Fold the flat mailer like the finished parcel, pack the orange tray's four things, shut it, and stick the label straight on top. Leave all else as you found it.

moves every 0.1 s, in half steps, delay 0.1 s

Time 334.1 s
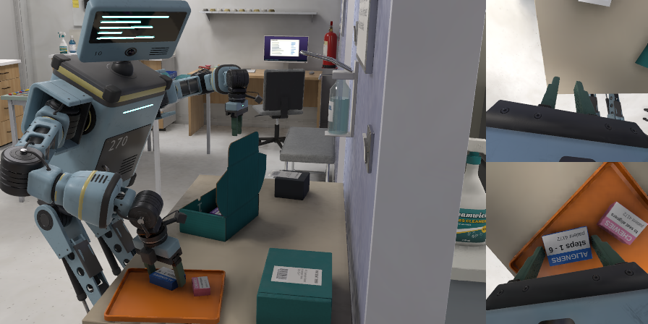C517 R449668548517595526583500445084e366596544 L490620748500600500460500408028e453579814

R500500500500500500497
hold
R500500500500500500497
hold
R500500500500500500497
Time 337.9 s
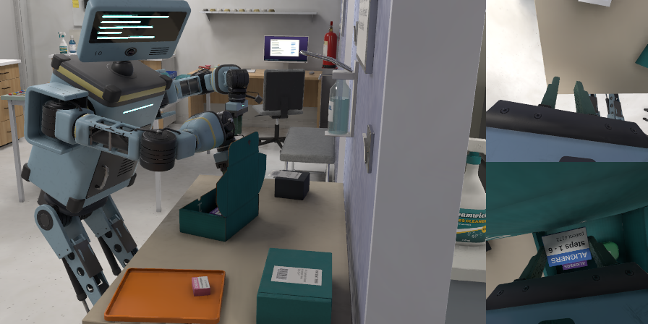C517 R492643653527595486456500410074e438595594 L490620748500600500460500408028e453579814

hold
hold
hold
R500534500
R500566500
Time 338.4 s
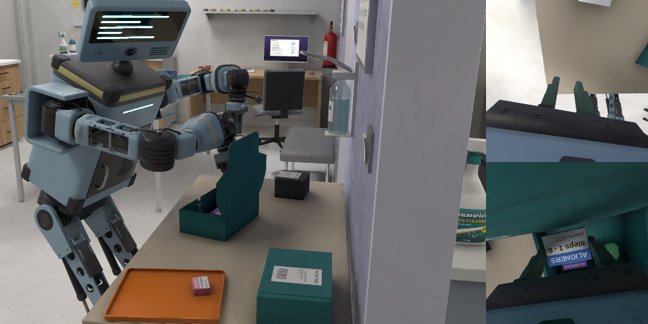C517 R492646653527595486456500410074e438597594 L490620748500600500460500408028e453579814

R500578500
R500574500
R498564501e492526503
R498548501
R500534500
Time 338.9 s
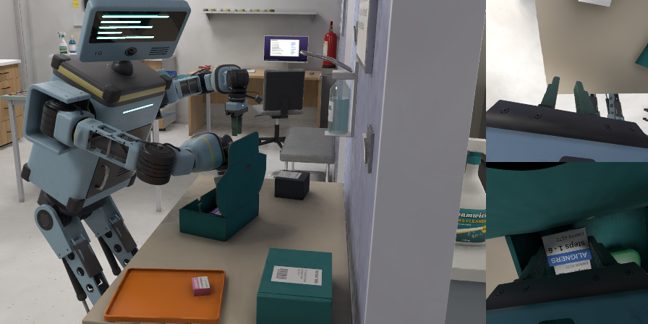C517 R492664653527595487456500410074e436606596 L490620748500600500460500408028e453579814

R500528500
R500514500
hold
hold
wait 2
R500500500500500500510
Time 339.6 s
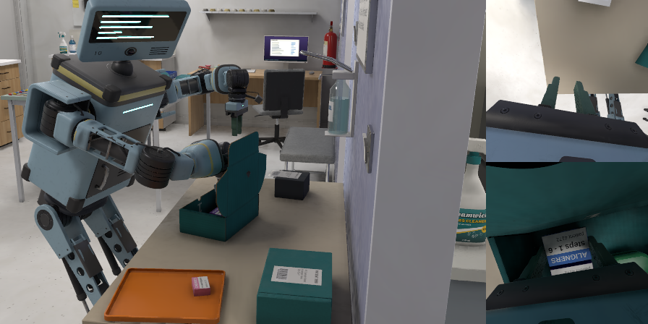C517 R492668653527595487456500410074e435608596 L490620748500600500460500408028e453579814

hold
hold
hold
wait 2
R500472500
R499420498
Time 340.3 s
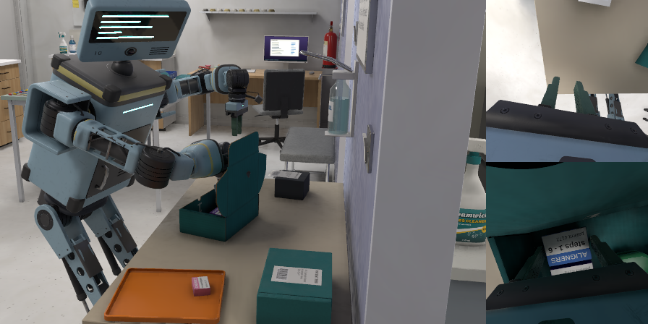C517 R492666653527595487456500410084e435607596 L490620748500600500460500408028e453579814

R493394488e507444475
R484404472500496500500
R473428453500492500500
R460450432500488500500
R450472415500486500500
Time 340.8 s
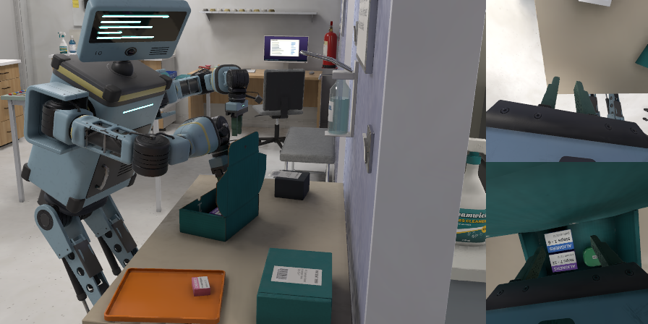C517 R486643643529595488462500408084e432596583 L490620748500600500460500408028e453579814

R442490401500484500500e427488400
R436500393500484500500e411488399
R435500391498484501500
R436500393498482501500
R441500392500482503500
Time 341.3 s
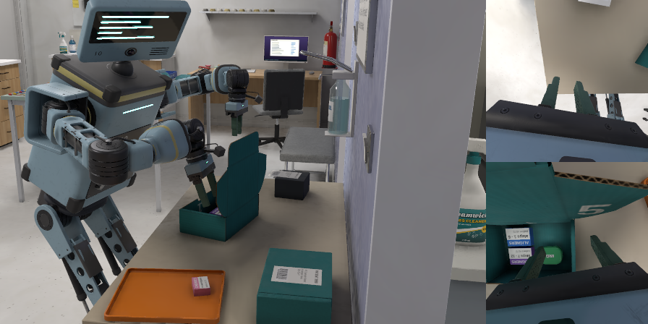C517 R469641614531595493477500403084e406594556 L490620748500600500460500408028e453579814

R448502389500482503500
R458502389500484500500e383480452
R470500388500484500500
R483500386498482501500
R496502386498482501500
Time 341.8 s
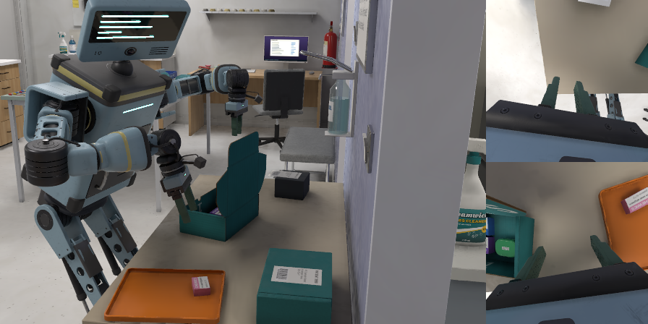C517 R459642583531595498494500400084e376590544 L490620748500600500460500408028e453579814

R508500385498482501500
R519500384500482500500
R530500386500482500500
R538500383498482501500
R544500384498482501500e538496504
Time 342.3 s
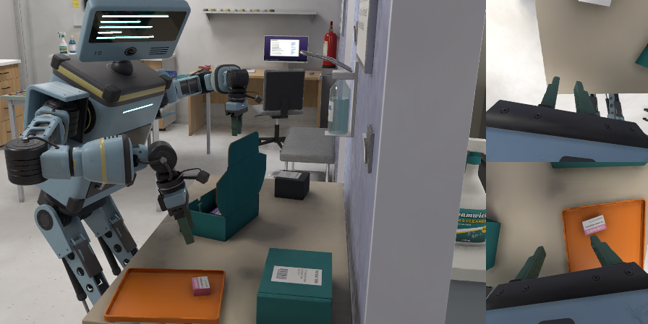C517 R466641551531595504511501401084e372589544 L490620748500600500460500408028e453579814

R535500412500486500500
R516500458
hold
hold
hold
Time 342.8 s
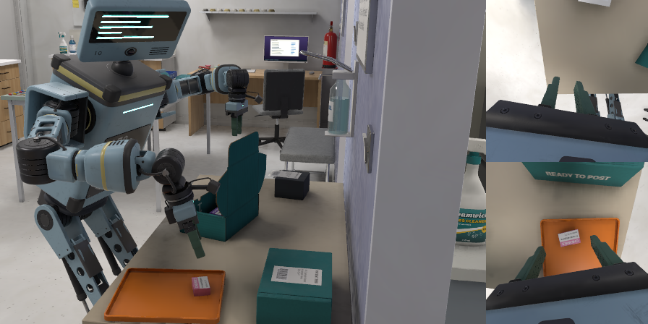C517 R470641539531595506517501401084e377589544 L490620748500600500460500408028e453579814

hold
R501532502500500500497
R501564502
R503578500498498501497
R502574499
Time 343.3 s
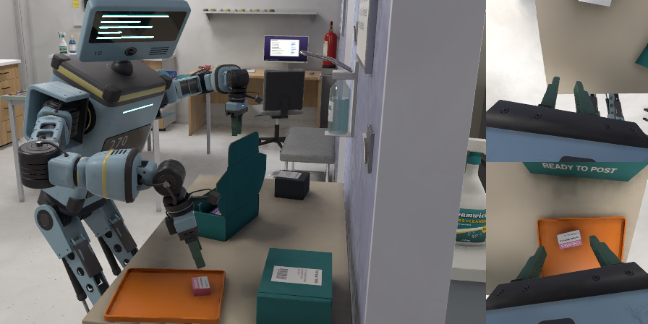C517 R471653539530595506517500402078e378593545 L490620748500600500460500408028e453579814

R500564500500500500497
R500552500
R501544502
R500536500e504506502
R500520500
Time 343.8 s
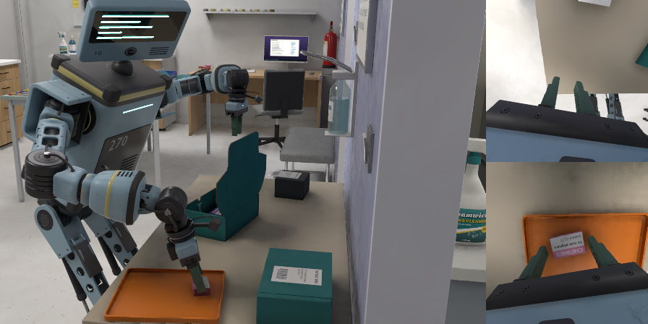C517 R471667539530595506517500402075e379598546 L490620748500600500460500408028e453579814

R500504500
hold
hold
R500500500500500500497
hold
R500500500500500500497
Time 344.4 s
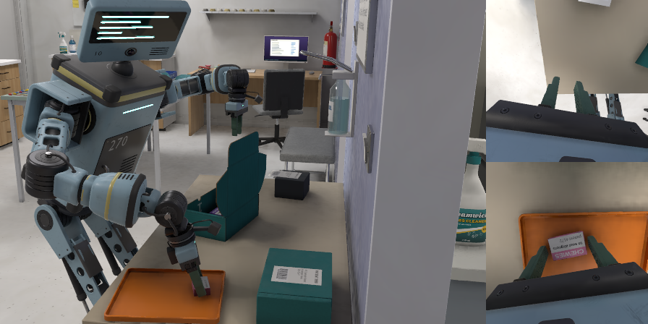C517 R471668539530595506517500402072e379598546 L490620748500600500460500408028e453579814

hold
R500500500500500500497
hold
R500500500500500500497
hold
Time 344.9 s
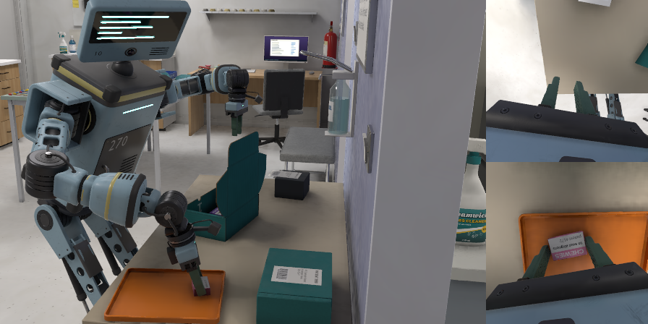C517 R471668539530595506517500402063e379598546 L490620748500600500460500408028e453579814

R500500500500500500497
hold
R500500500500500500497
hold
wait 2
R498444501
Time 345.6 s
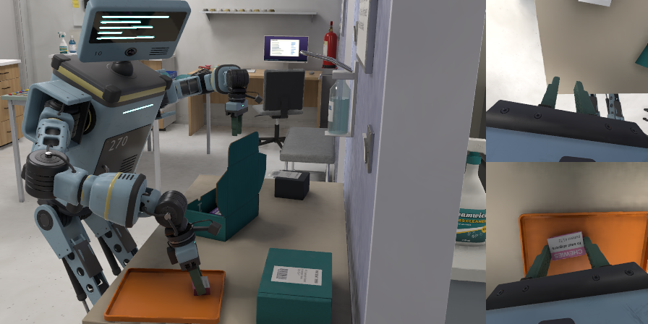C517 R471668539530595506517500402059e379598546 L490620748500600500460500408028e453579814

R498390504
R494382519499504498500
R485410541500508500500
R476438565500512500500
R467464586500516500500e471478494
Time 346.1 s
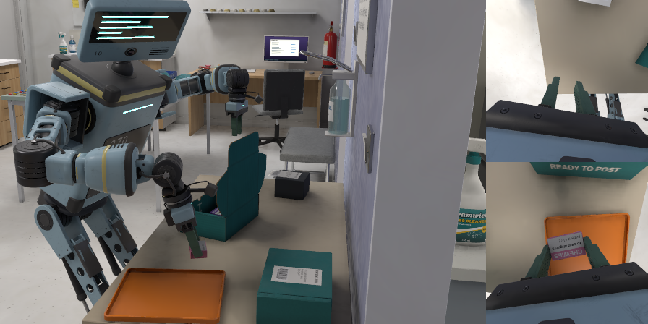C517 R467643548531595503512500401059e373590544 L490620748500600500460500408028e453579814

R461486606500520500500
R460498618502522499500
R468506622503522500500
R484504621501522502500
R502504618500522500500
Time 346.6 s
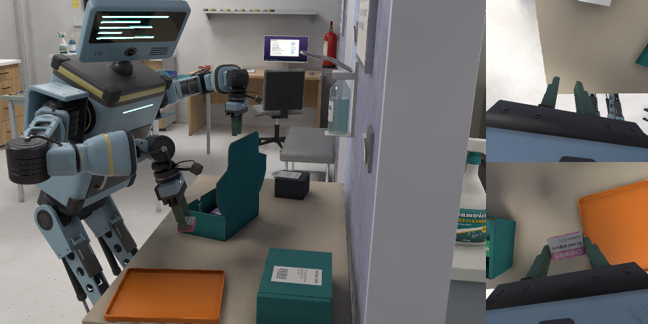C517 R458641580531595497492500400059e374589544 L490620748500600500460500408028e453579814

R518504616502524499500e590514521
R535504616503524500500e612514534
R552504615503522500500e628516553
R563506613501522502500e631516567
R570504612500522500500e628514583
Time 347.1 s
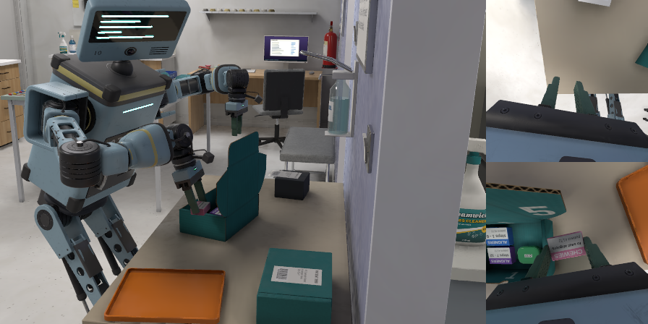C517 R469643612529595491470500405059e405594556 L490620748500600500460500408028e453579814

R573502613502524499500e619512594
R567502605502522499500e600508595
R539502563500512500500
R513498521
hold
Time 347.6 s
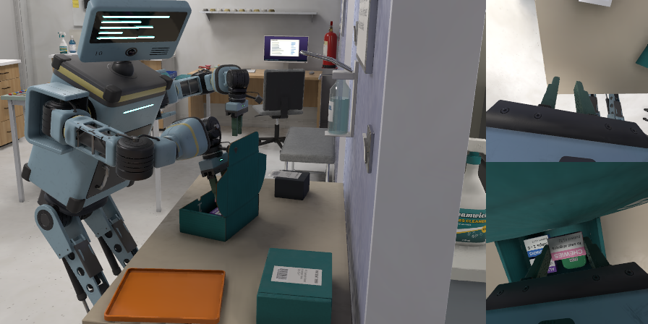C517 R482643632527595486456499410059e426596574 L490620748500600500460500408028e453579814

hold
hold
hold
R500534500
R500568500
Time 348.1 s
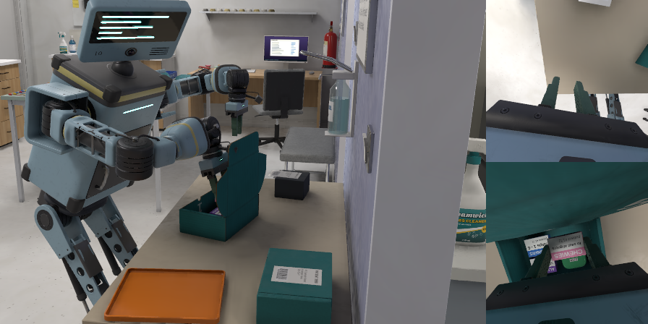C517 R482646632527595487456500410059e426597574 L490620748500600500460500408028e453579814

R499580498
R502574499
R500562500e494526505
R500548500e495518504
R500536500e495516504
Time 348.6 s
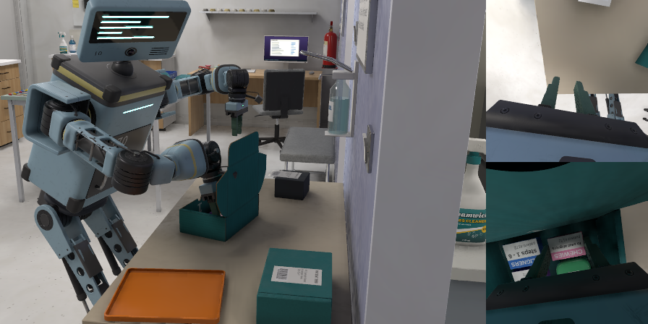C517 R482664632527595487456500410059e424606576 L490620748500600500460500408028e453579814

R498528501e497514502
R500514500e498506501
hold
hold
hold
R500500500500500500510 L511496475489528495516
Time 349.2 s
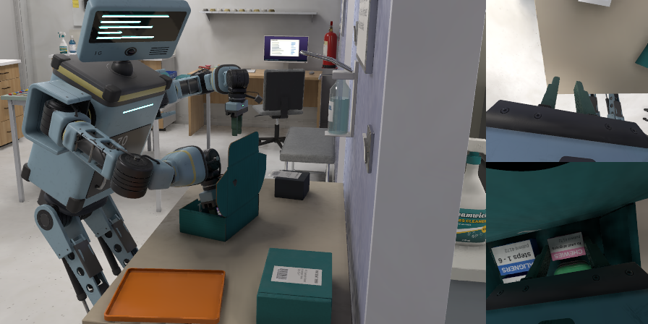C517 R482668632527595487456500410059e423608576 L490620748500600500460500408028e453579814

L521490447478556491500
L524488438476566491500
R500492500 L524490438476566491500
R498448497504502499500 L524488438473566490500
R497404492510504500500 L522488439473566490500
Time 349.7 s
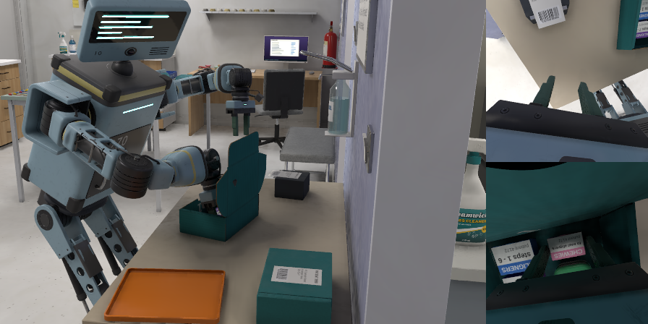C517 R482666632527595487456500410069e423606575 L495617734502598480419490442044e458578811

R491392484520506503500e482452461 L521488440475564489500
R486404478531508505500e466460450 L519486441475564489500
R482416469542510506500 L518486440476566491500
R479428461550512508500 L518488440476566491500e538494470
R476438453560516508500 L519486441475566489500e538492464
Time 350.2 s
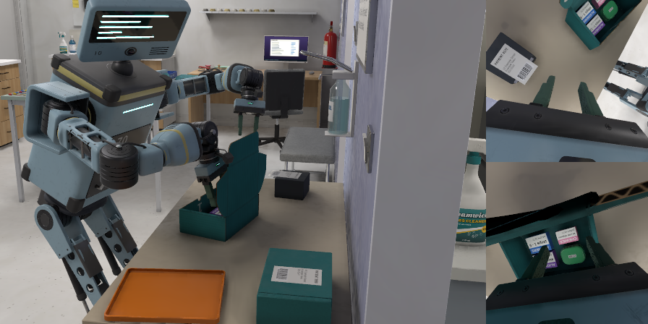C517 R478639626524596512449523417069e412598561 L501613717490590458400491504044e467577804

R469446448570518508500 L517486448476560491500
R469448444576520509500 L509494468485538493500
R469448441577520510500 L502500489
R469446441577520510500
R471444440577520510500
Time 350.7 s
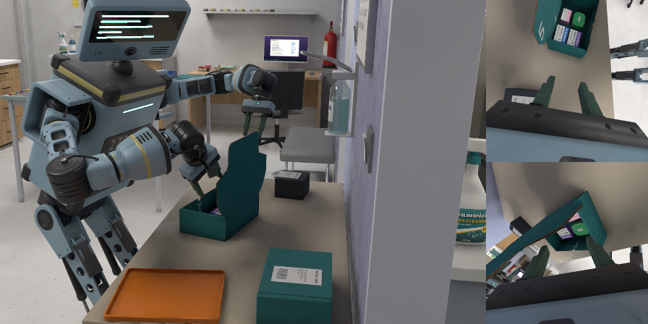C517 R470623611524570567433562459069e384604549 L504611708479585451408500539044e473576799

R473444436577520510500 L501500502
R472444434577518510500
R473442433577518510500
R477444435574518510500e448540511
R485468459546512506500e471536511
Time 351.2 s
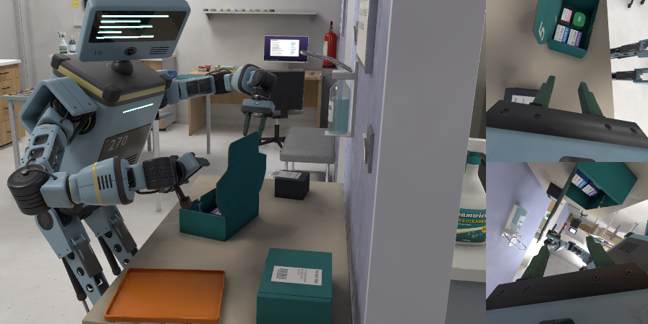C517 R463607592536512593425563521069e365611548 L504611708480585451408500539044e473577799

R495494486517504503500e490518507
R501500502
hold
hold
hold
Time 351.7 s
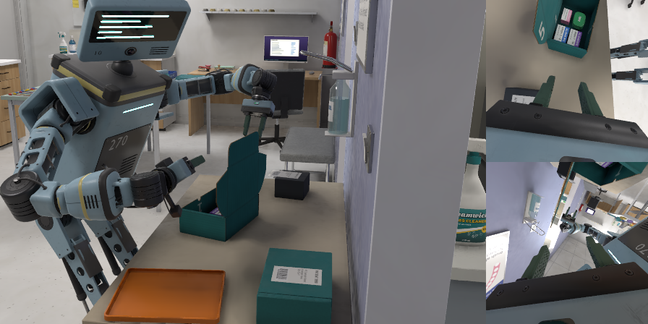C517 R462604589539500592425558532069e364613549 L504611708480585451408500539044e473576799

R500502503
hold
hold
hold
B496501499
B485504496
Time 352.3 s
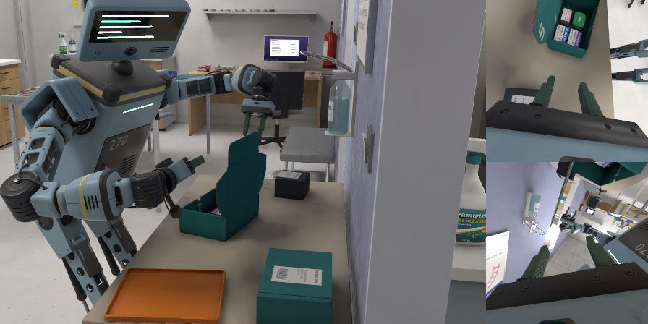C517 R461604589539500592425557532069e363614550 L504611708480585451408500539044e472576799

B470507493
B456510490
B449512488
R495498504 B449512487
B455511489
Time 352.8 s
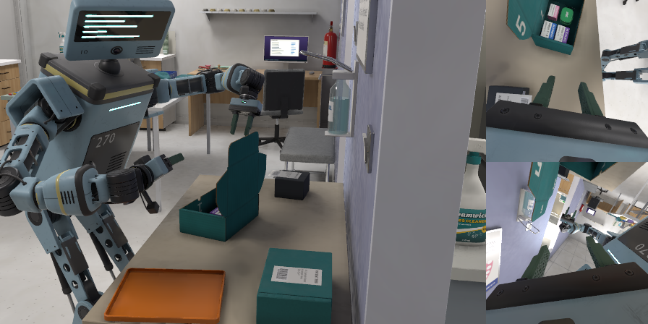C517 R440604599542500591426558535069e339614564 L487611716478585452409500542044e458576809

B465508492
B480505495
hold
hold
hold
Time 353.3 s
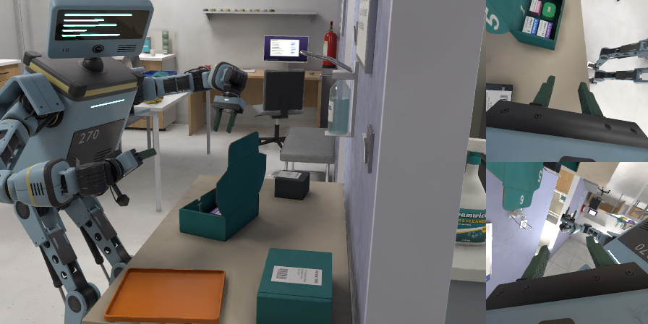C517 R428604606544500590427558536069e329614571 L477611722477585452410500544044e452576814

hold
hold
hold
hold
hold
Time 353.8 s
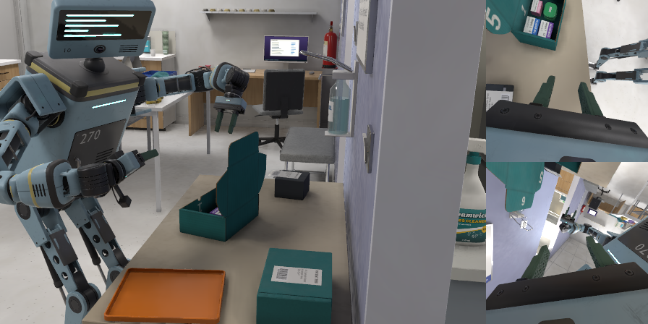C517 R429604605544500590427557536069e329614571 L477611722477585453410500544044e452576814

hold
R540498500507500512475e545524511 L530502466
R582498500513500525500e593540521 L560506433
R599500499514500529500e604524523 L574510418
R597498501514500529500e597498518 L572506420
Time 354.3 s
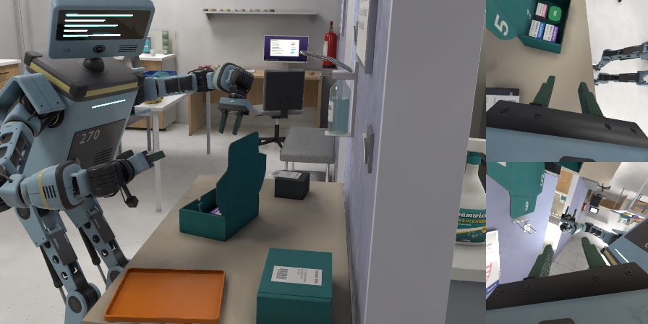C517 R440604605544499590420546539044e345619575 L486612712477585453410500544044e460576801

R593496501514502529500 L569502422500500500500
R593498501514502529500 L568506423
R594498500514502529500 L571506421
R593500501513500528500 L569506422e523494389
R584500500512500526500 L562504429
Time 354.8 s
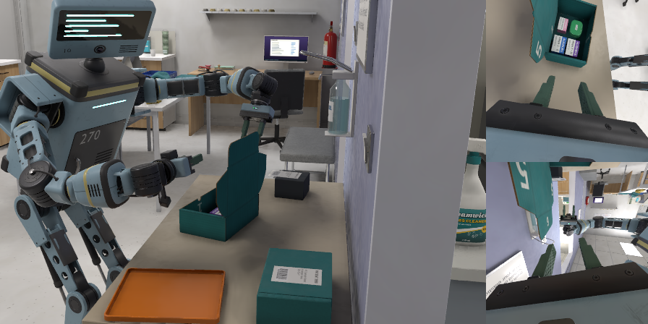C517 R466603606544500590411516543044e372612582 L505614690475585453410499544044e470576772

R574498500512502523500 L557500439
R557500500509502518500 L545504452
R530498500 L523500473
hold
hold
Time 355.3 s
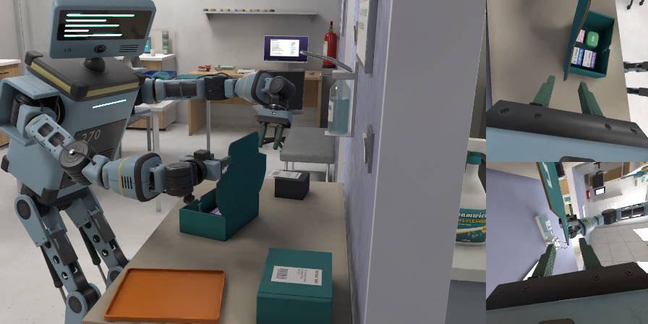C517 R481603606544500590410499544044e387604590 L516614678476585453410499544044e471576753

hold
L500500500501500502500
hold
R500500497
R500500497
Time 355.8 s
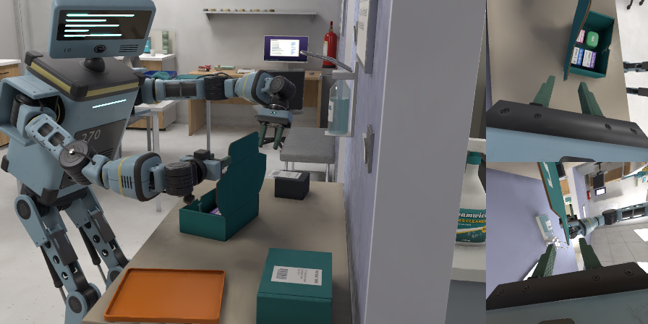C517 R481603606544500590410499544044e387604590 L516614678475585453410498544044e471575753

hold
hold
R513500521 L496524488
R524500542 L488546474
R526500553 L483556470
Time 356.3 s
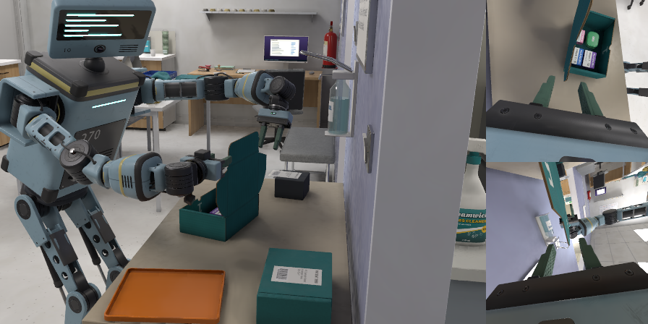C517 R483603609544500590410499544044e389604592 L515618676475585453410498544044e471578752

R523500548 L485548473
R513500528 L491528484
L498508494
hold
hold
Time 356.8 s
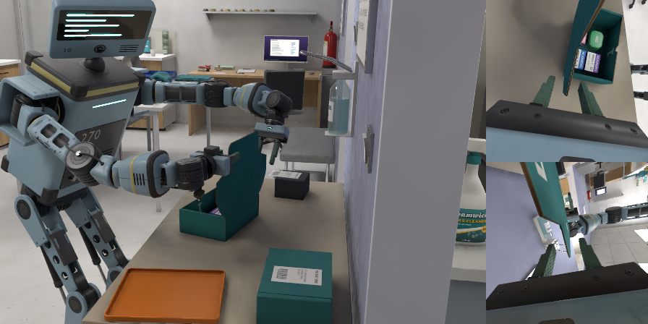C517 R487603617544500590410499544044e390606594 L513626671475585453410498544044e470582750

R500500500500500500460 L500500500500500500460
R500500500500500500460 L500500500500500500460
R500500500500500500460 L500500500500500500460
R500500500500500500470 L500500500500500500471
hold
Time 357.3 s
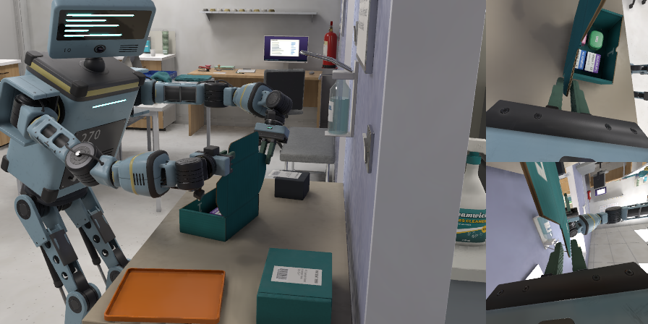C517 R487603616544500590410499544003e390606594 L513626671475585453410498544003e470582750

hold
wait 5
R500498503
hold
hold
hold
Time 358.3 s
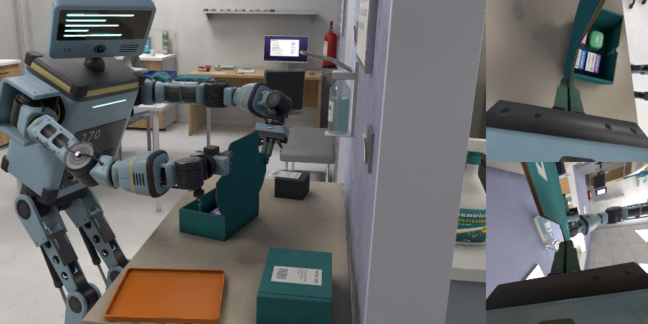C517 R486603617544500590410499544002e389606594 L513626671475585453410499544002e471582751

R491502504487500472500
R482504509473500443500e475524483
R478506511466498433500 Le500492500
R478508511465498432500
R482512509465498432500
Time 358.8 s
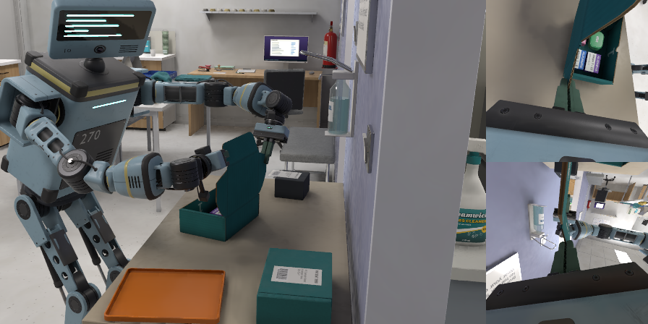C517 R482604619544500590422549539002e384612591 L513626671476585453410499544002e471581751

R484516509465500432500
R486518508465500432500
R488520507465500432500
R492522506465500432500 L498500501
R495524504465498432500e495516511
